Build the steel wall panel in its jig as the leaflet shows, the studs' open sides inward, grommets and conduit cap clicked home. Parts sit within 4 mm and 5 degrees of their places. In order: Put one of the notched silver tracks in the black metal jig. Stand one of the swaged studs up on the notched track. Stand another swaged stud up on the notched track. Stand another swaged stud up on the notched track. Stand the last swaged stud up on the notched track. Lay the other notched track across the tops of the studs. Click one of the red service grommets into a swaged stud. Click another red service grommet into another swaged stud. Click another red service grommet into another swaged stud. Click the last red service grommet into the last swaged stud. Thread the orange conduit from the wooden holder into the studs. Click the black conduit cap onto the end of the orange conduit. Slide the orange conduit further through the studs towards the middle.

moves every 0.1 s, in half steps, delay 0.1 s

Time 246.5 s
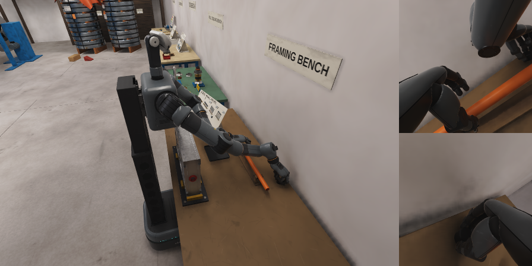C535 R614740466500600500567499426024t516526623i525567625m506567624r487541558e521654452 L566718516537592510410538480055t517489624i527418625m506418625r484417621e483663584

R500458500
R499448497e505476462
R498462499t504531489i498481494m500484494r500501500
Rt505535486i498479493m500482493
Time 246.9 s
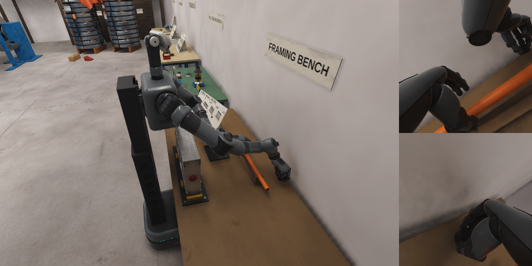C535 R614731466501600500567499426024t516526623i525567625m506567624r487542556e521651445 L566718516537592510410538480055t517489624i527418625m506418625r484417621e483662584

Rr500501500
Rt504530489i499483494m500485494
hold
hold
L506520501e505498496
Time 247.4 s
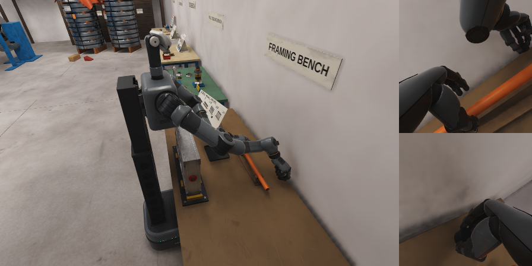C535 R614731466500600500567499426024t517525623i525566625m506566624r486543556e522650444 L566718516537592509410538480055t517489624i527418625m506418625r484417621e483662584

L514540503502502501500e505500487
L516542504e501502482
L512536502e500504484
L508524502e500504488
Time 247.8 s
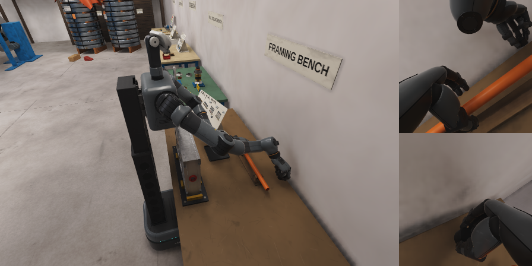C535 R614731466500600500567499426024t517525623i525566625m506566624r486543556e522650444 L568724517537593510409538481055t517489624i527418625m506418625r484417621e483663581

L506514501e499502493
R500498500 L502506501
hold
hold
